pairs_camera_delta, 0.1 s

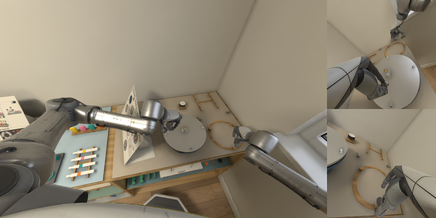R 426 185 729, 0 65 76, 23 -74 64, 17, tips 16 28 122, 18 74 123, 7 47 80, -11 43 71. L 53 102 672, 0 65 76, -84 41 -35, 4, tips 16 -35 135, 18 -63 136, 7 -48 68, -11 -46 60. Base. Camera 1628, 0 -65 -76

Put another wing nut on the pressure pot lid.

R: position x=+0 y=+0 z=+0 grip=-1 thumb thumb_x=+0 thumb_y=+0 thumb_z=+0 middle middle_x=+0 middle_y=+0 middle_z=-1 ring ring_x=+0 ring_y=+0 ring_z=-1 | L: position x=+40 y=+36 z=-9 rotation rx=+0.0 ry=+3.7 rz=+4.0 grip=-4 thumb thumb_x=+3 thumb_y=-10 thumb_z=-3 index index_x=+1 index_y=+9 index_z=-3 middle middle_x=+0 middle_y=-1 middle_z=-1 ring ring_x=+0 ring_y=-1 ring_z=+0 | base forward=+0 left=+0 turn_left=+0.0
